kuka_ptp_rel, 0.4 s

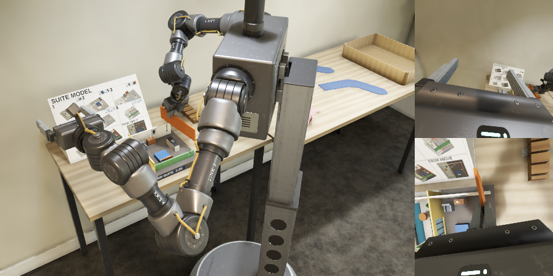R joints 79 26 -121 119 -79 -46 43, 436 -268 964, 35 -22 -91, -55 -83 -1, 5. L joints 2 56 50 125 -65 12 -99, 466 443 1405, 83 -56 -7, -56 -82 -6, 110. Torso joints 933. Base. Camera -133 1226 2022, 21 -77 -60, -97 -26 1

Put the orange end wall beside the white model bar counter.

R: PTP_REL {A1 2.18, A2 -5.82, A3 -4.76, A4 -1.84, A5 2.11, A6 4.17, A7 8.57}
R: GRIP(0.0)
L: PTP_REL {A1 -0.08, A2 -0.10, A3 -0.11, A4 -0.50, A5 0.01, A6 0.15, A7 -0.51}
